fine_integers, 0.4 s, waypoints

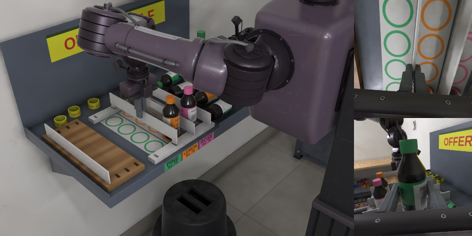R 502 -151 171, 26 97 -1, 97 -26 0, 48. L 515 122 58, 0 0 -100, 0 -100 0, 3. Base. Camera -314 784 743, 59 -58 -56, -71 -70 -2
50176,-15124,17053,-14073,-10739,-13926,4799,51497,12202,5845,-31386,66,65,307,0,0,0

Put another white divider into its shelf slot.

50190,-15113,17094,-14055,-10728,-13937,4111,51491,12244,4452,-31380,66,69,7,11,-17,-3
